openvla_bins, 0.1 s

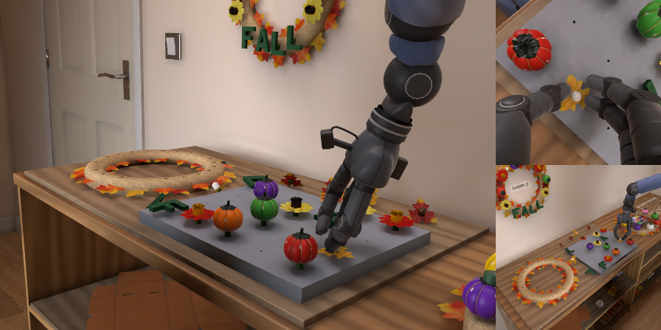R 134 106 838, -35 85 39, 10 -38 92, 18, tips 0 -21 177, 15 20 178, -15 20 178. Camera 372, 3 -97 -24

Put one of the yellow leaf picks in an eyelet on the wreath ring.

128 128 128 128 128 128 16 128 128 128 128 128 128 128 128 128
